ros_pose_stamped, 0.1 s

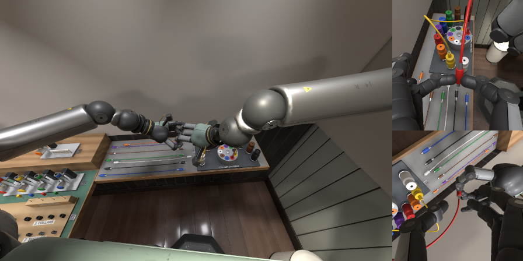R 458 57 1117, 44 52 -73, 3 80 59, 30, tips 0 -24 145, 23 41 147, 0 23 147, -23 41 147. L 509 101 1055, 20 -75 -62, -97 -22 -6, 4, tips 0 13 129, 23 -78 145, 0 -9 130, -23 -78 145. Base. Camera 135 10 1514, 69 6 -72, 8 -100 0
right_pose: {position: {x: 0.4582, y: 0.0575, z: 1.1170}, orientation: {x: 0.086, y: 0.926, z: 0.300, w: 0.210}}
right_gripper: {position: 0.0297}
right_thumb: {thumb_x: 0.0000, thumb_y: -0.0244, thumb_z: 0.1451}
right_index: {index_x: 0.0230, index_y: 0.0413, index_z: 0.1468}
right_middle: {middle_x: 0.0000, middle_y: 0.0231, middle_z: 0.1468}
right_ring: {ring_x: -0.0230, ring_y: 0.0415, ring_z: 0.1467}
left_pose: {position: {x: 0.5093, y: 0.1012, z: 1.0550}, orientation: {x: 0.695, y: -0.573, z: 0.354, w: 0.251}}
left_gripper: {position: 0.0044}
left_thumb: {thumb_x: 0.0000, thumb_y: 0.0133, thumb_z: 0.1293}
left_index: {index_x: 0.0230, index_y: -0.0778, index_z: 0.1453}
left_middle: {middle_x: 0.0000, middle_y: -0.0088, middle_z: 0.1303}
left_ring: {ring_x: -0.0230, ring_y: -0.0776, ring_z: 0.1449}
base: {forward: 0.0000, left: 0.0000, turn_left: 0.000}

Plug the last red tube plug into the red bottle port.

right_pose: {position: {x: 0.4846, y: 0.0682, z: 1.1013}, orientation: {x: 0.093, y: 0.926, z: 0.300, w: 0.209}}
right_thumb: {thumb_x: 0.0000, thumb_y: -0.0243, thumb_z: 0.1443}
right_index: {index_x: 0.0230, index_y: 0.0411, index_z: 0.1461}
right_middle: {middle_x: 0.0000, middle_y: 0.0233, middle_z: 0.1464}
right_ring: {ring_x: -0.0230, ring_y: 0.0416, ring_z: 0.1465}
left_pose: {position: {x: 0.5096, y: 0.0996, z: 1.0551}, orientation: {x: 0.695, y: -0.574, z: 0.353, w: 0.251}}
left_gripper: {position: 0.0000}
left_thumb: {thumb_x: 0.0000, thumb_y: -0.0028, thumb_z: 0.1197}
left_index: {index_x: 0.0230, index_y: -0.0784, index_z: 0.1450}
left_middle: {middle_x: 0.0000, middle_y: 0.0181, middle_z: 0.1054}
left_ring: {ring_x: -0.0230, ring_y: -0.0773, ring_z: 0.1450}
base: {forward: 0.0000, left: 0.0001, turn_left: 0.001}
